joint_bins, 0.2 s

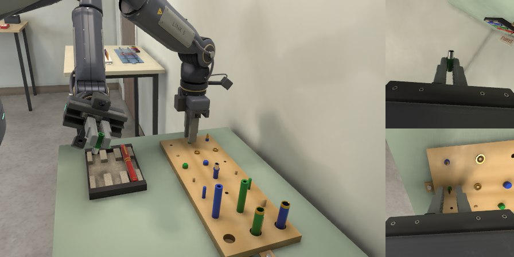R joints -18 76 -4 52 -18 59 27, 612 -12 23, -1 0 -100, 0 -100 0, 22. L joints -3 75 18 107 100 53 -163, 371 -196 137, 0 -100 0, 94 0 -35, 10. Torso joints 542. Base. Camera 347 -657 374, 35 83 -43, 93 -36 6

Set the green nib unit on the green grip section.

128 129 128 128 128 126 129 51 124 128 124 128 130 132 106 0 128 128 128 128
